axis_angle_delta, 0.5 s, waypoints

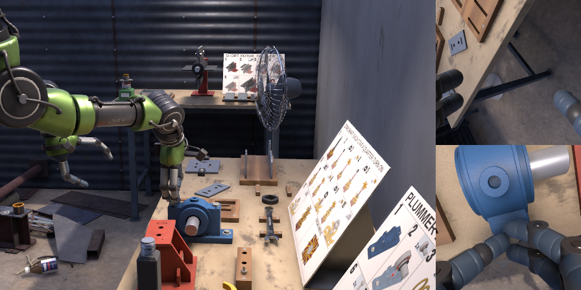R 464 60 911, -1 -1 -100, -46 -89 2, 0, tips 0 -7 143, 12 6 145, -12 5 143. L 281 244 938, 70 14 -70, -68 -19 -71, 80, tips 0 50 145, 12 -48 146, -12 -48 146. Base. Camera 288 -1049 1350, 24 93 -27, 97 -25 0

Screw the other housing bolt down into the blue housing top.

right position: -0.1 -0.2 0.6; rotation: 0.02 -0.03 -1.00 19.7; thumb: 0.0 -0.1 0.0; index: 0.0 0.1 0.0; middle: 0.0 0.4 0.2
left position: 0.1 -0.1 0.0; rotation: 0.68 0.72 0.09 0.1; gripper: 8.0; thumb: 0.0 0.0 0.0; index: 0.0 0.0 0.0; middle: 0.0 0.0 0.0
base: 0.0 0.0 0.0
